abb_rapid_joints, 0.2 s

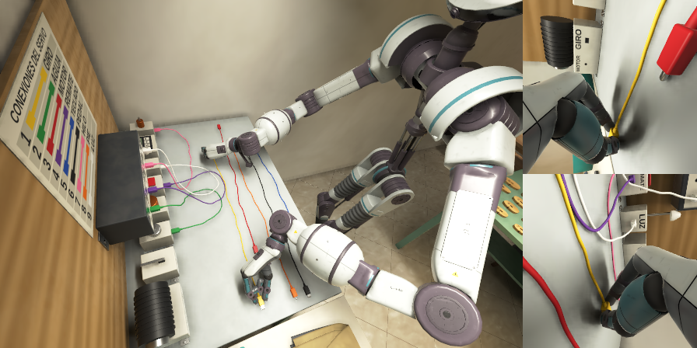R joints 43 22 -57 88 -20 -72 18, 761 -134 18, 35 -68 -64, 90 43 4, 1, tips 21 43 153, 24 74 155, 9 54 88. L joints 36 59 -61 107 -4 -98 55, 524 514 18, -23 73 -65, -94 -34 -5, 1, tips 21 -42 153, 24 -74 156, 9 -54 90. Torso joints 554. Base. Camera 647 699 869, -12 -64 -76, -99 2 14
T_ROB_R: MoveAbsJ [43.2,22.5,-56.7,88.2,-19.9,-71.6,17.6], vmax, fine, tool0;
T_ROB_R: g_MoveTo 0.8;
T_ROB_R: Set_thumb [20.6,42.6,153.1];
T_ROB_R: Set_index [23.8,73.7,155.5];
T_ROB_R: Set_middle [8.8,54.0,88.5];
T_ROB_L: MoveAbsJ [36.0,58.6,-60.8,107.0,-3.8,-97.9,54.6], vmax, fine, tool0;
T_ROB_L: g_MoveTo 1.0;
T_ROB_L: Set_thumb [20.8,-42.3,152.8];
T_ROB_L: Set_index [23.8,-73.6,155.7];
T_ROB_L: Set_middle [8.8,-53.8,89.6];
Set_torso [553.9];
Set_base [0.0,0.0,0.0];

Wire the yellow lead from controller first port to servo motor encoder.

T_ROB_R: MoveAbsJ [43.4,22.6,-56.5,89.4,-19.5,-72.5,17.0], vmax, fine, tool0;
T_ROB_R: g_MoveTo 0.0;
T_ROB_R: Set_thumb [22.0,53.6,150.3];
T_ROB_R: Set_index [25.7,60.2,151.5];
T_ROB_R: Set_middle [8.8,54.0,85.3];
T_ROB_L: MoveAbsJ [36.3,58.9,-60.4,107.9,-3.2,-98.6,54.0], vmax, fine, tool0;
T_ROB_L: g_MoveTo 0.0;
T_ROB_L: Set_thumb [22.8,-53.3,149.7];
T_ROB_L: Set_index [26.8,-58.6,150.7];
T_ROB_L: Set_middle [8.8,-53.8,85.6];
Set_base [-0.1,0.0,0.0];
